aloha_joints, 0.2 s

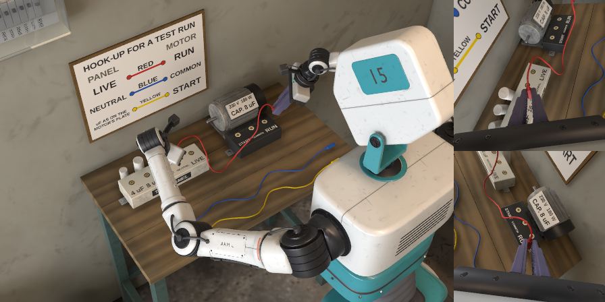R joints 85 44 -93 83 -97 56 -11, 630 -204 133, 39 24 -89, 76 -63 17, 11. L joints 58 24 -37 61 -116 76 -50, 679 173 127, 35 -43 -83, -89 -43 -15, 11. Torso joints 396. Camera -443 808 1545, 54 -40 -74, -62 -79 -2
[1.017, 0.421, -0.651, 1.064, -2.032, 1.323, -0.868, 0.09, 1.489, 0.761, -1.631, 1.451, -1.699, 0.976, -0.188, 0.09, 0.396]

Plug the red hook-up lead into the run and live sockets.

[0.943, 0.410, -0.596, 1.107, -1.998, 1.209, -0.825, 0.00, 1.434, 0.822, -1.601, 1.501, -1.737, 0.827, -0.112, 0.00, 0.396]
